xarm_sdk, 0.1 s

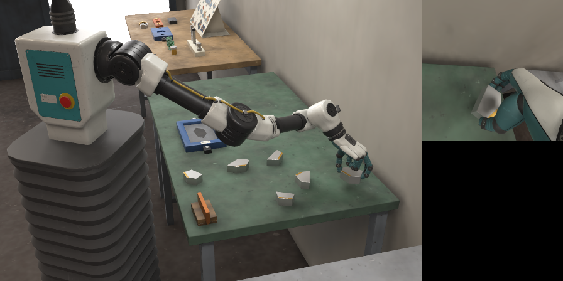R 290 -784 68, 0 0 -100, -12 -99 0, 58, tips 16 10 124, 24 84 126, 7 83 125, -9 40 59, -21 40 53. Base. Camera -1096 -820 918, 82 30 -48, 33 -94 -3
arm.set_servo_cartesian([290.5, -784.1, 67.7, 179.9, 0.1, -6.7])
arm.set_gripper_position(517)
arm.move_thumb(15.5, 10.1, 124.4)
arm.move_index(24.2, 83.6, 125.6)
arm.move_middle(6.6, 83.4, 125.4)
arm.move_ring(-9.4, 39.7, 58.8)
arm.move_little(-21.2, 39.6, 53.3)
base.move(0.0, 0.0, 0.0)

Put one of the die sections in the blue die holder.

arm.set_servo_cartesian([291.2, -784.3, 75.8, 180.0, 0.1, -6.6])
arm.set_gripper_position(389)
arm.move_thumb(17.3, 38.0, 119.4)
arm.move_index(22.9, 68.0, 124.2)
arm.move_middle(6.2, 68.9, 122.2)
arm.move_ring(-9.5, 40.6, 57.2)
arm.move_little(-20.8, 39.9, 52.3)
